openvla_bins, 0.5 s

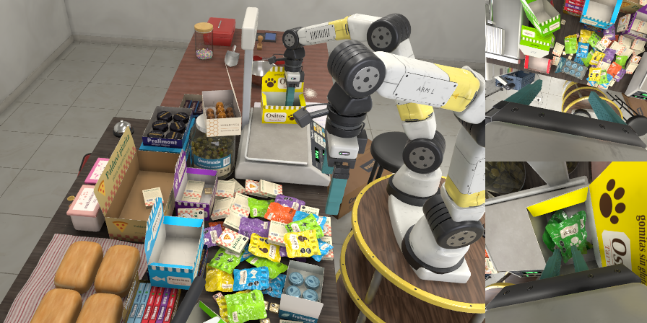R 181 -221 1663, -4 85 52, 1 -52 85, 26. L 176 52 857, -3 78 63, 9 -62 78, 110. Camera 1046, 3 -78 -63

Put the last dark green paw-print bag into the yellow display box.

130 90 105 127 128 128 60 128 128 128 128 128 128 255
